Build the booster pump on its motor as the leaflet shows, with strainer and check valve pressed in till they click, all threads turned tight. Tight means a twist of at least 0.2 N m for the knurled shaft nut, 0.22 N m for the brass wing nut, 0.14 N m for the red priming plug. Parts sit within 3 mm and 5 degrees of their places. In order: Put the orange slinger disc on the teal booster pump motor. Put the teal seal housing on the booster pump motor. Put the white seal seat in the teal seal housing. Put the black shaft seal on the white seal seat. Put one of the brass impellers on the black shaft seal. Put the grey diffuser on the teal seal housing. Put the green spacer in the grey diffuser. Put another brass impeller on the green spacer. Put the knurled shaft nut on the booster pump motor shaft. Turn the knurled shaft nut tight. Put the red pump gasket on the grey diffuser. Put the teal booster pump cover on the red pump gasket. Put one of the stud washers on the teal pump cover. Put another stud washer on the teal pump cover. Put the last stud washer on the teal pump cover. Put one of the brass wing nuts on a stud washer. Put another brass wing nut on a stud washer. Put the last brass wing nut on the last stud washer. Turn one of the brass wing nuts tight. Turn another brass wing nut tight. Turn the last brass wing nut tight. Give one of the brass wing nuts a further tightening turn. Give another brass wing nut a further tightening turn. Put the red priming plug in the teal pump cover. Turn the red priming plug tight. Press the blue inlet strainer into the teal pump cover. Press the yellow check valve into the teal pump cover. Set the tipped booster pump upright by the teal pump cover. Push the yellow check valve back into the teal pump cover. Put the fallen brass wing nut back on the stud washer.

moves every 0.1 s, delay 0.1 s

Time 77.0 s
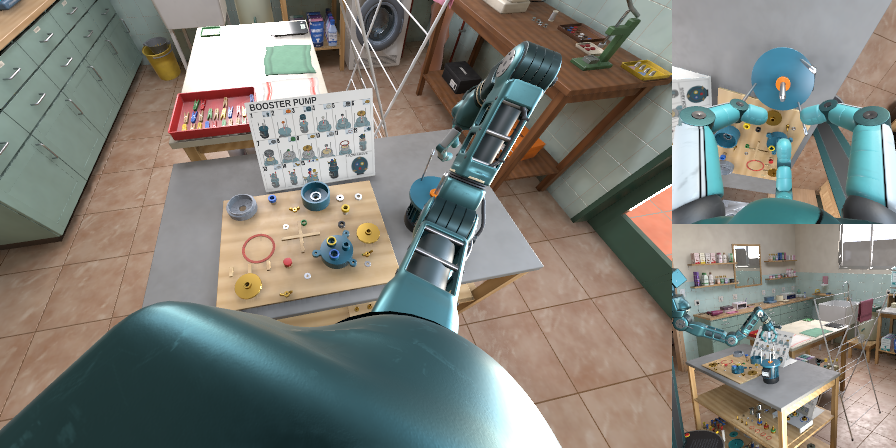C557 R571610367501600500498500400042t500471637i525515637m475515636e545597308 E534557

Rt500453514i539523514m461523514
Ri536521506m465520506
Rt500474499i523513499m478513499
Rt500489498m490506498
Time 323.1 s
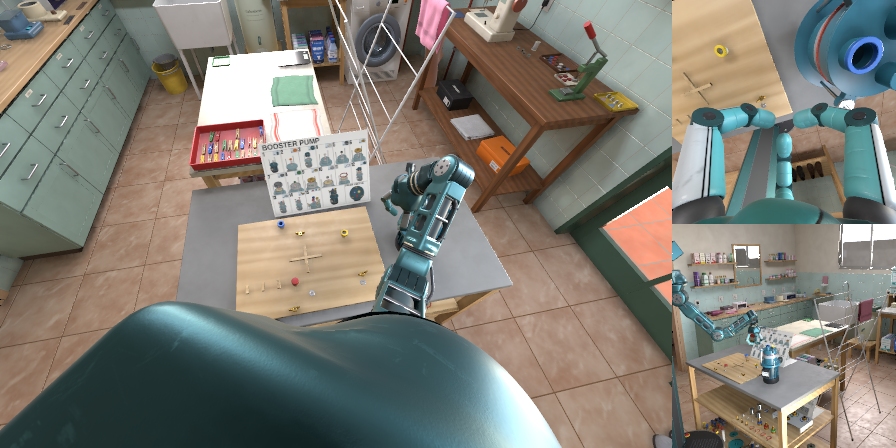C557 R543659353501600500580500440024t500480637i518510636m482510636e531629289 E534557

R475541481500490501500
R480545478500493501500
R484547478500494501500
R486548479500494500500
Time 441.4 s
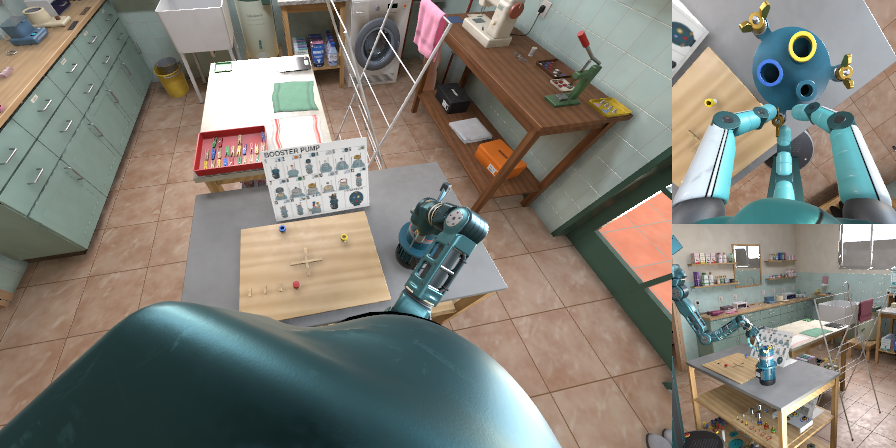C557 R563665348513596526548517414022t500481653i517510652m483510653e527641270 E534557

R500501498503520505500
R499501499503520505500t500500499m500500499
R499501499503519505500
R499500499503519505500t500500498
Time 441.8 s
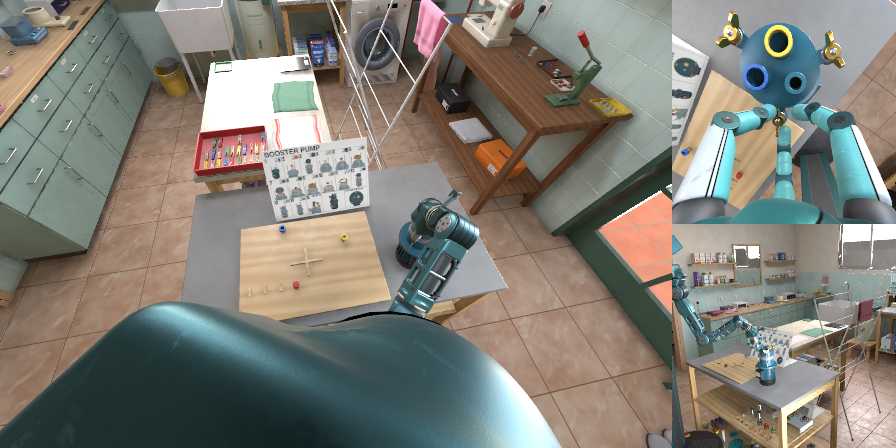C557 R562665347513596526520523405023t500480653i517510652m483510653e524643267 E534557

R499500500503519505500t500503497m498501500
R499500500503519505500t500506496m497502501
R499500500503520505500t500510496m496502502
R499499500503520505500
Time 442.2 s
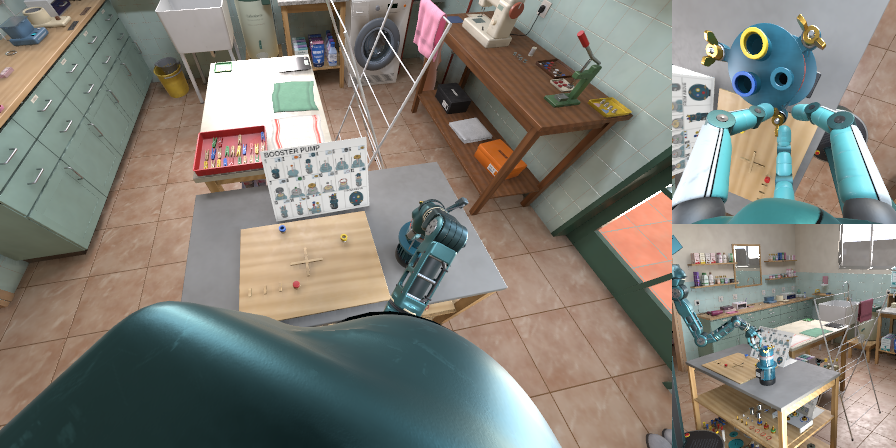C557 R562666346513596526492527404024t500477652i517510652m484509651e521644264 E534557

R499499501503518504500
R499499501502512503500t500503501m499501501
Rt500505501m499501501
Rt500507501
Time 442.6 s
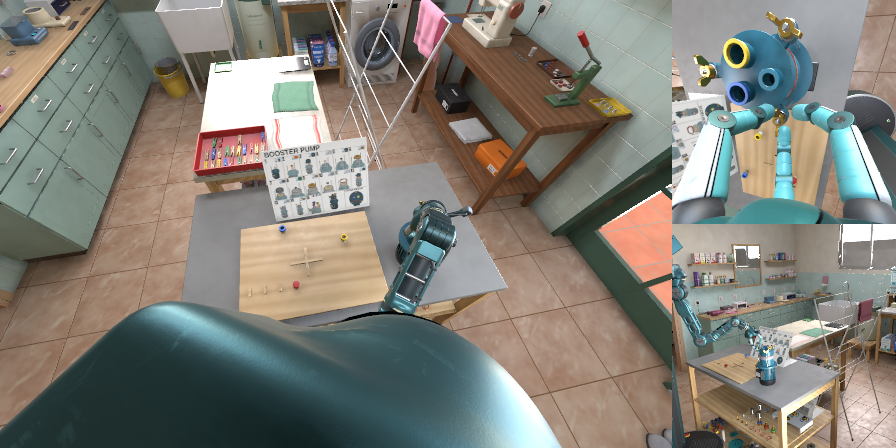C557 R562666346513596526469529410024t500478652i517510652m483510652e519645264 E534557

Rt500509499m498501501
R500500502500500500500t500511496m497502500
R500500502499498499500t500512493
R500500502499495499500
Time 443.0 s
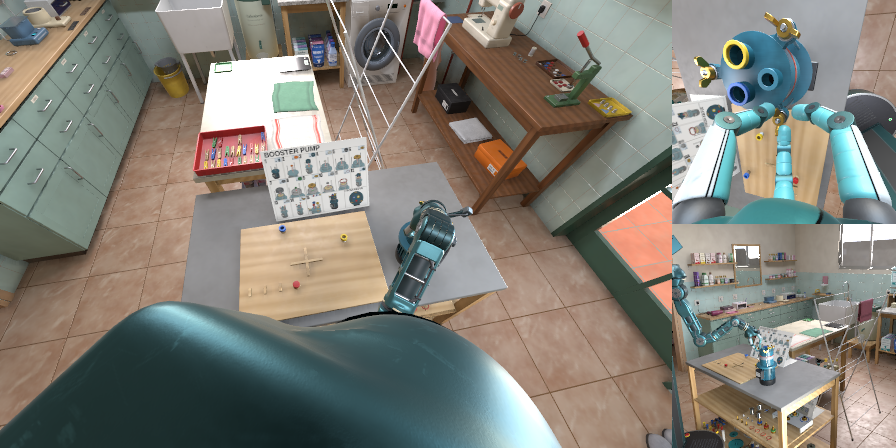C557 R562666346514595526468529410024t500479655i517510652m483510653e518645264 E534557

R500500501499494499500
R500499501499494499500
R499497500499494499500
R499494500499494499500
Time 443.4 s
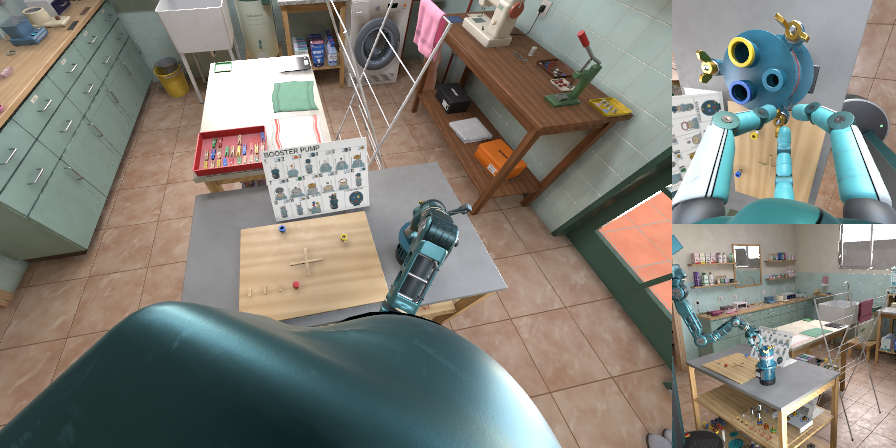C557 R562666346514596526477528407023t500481652i517510652m482510652e519644264 E534557

R499487500498493499500t500498500m502499500
R499480500496491499500t500496501m504498500
R499481501494488500500t500492502m508495498
R499489502491486501500t500497501
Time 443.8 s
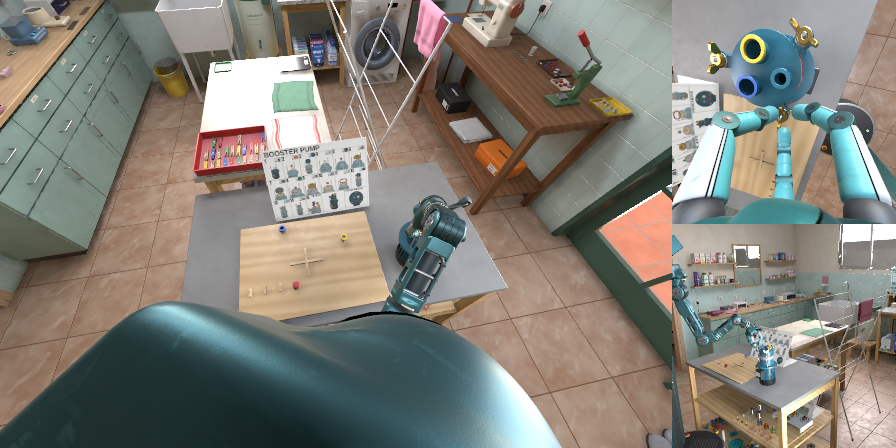C557 R562661346512596524488525404023t500482652i517510652m481511653e522643267 E534557

R500494502490484501500t500501500m501500499
R500494503491483502500m498501500
R499494502491483502500m497502501
R499495501492483502500
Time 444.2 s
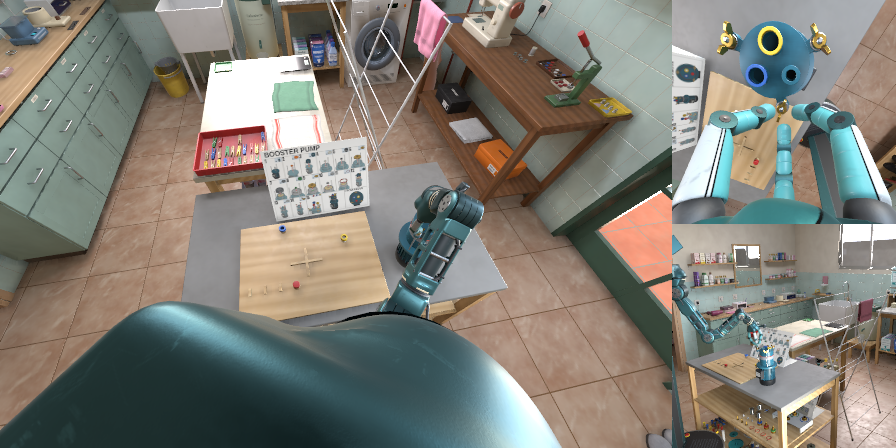C557 R561658347507599513510512401021t500479653i517510652m486508652e528638275 E534557

R499496501493483502500
R499497502494483503500m499501500
R498499503495482502500
R498501503496481502500
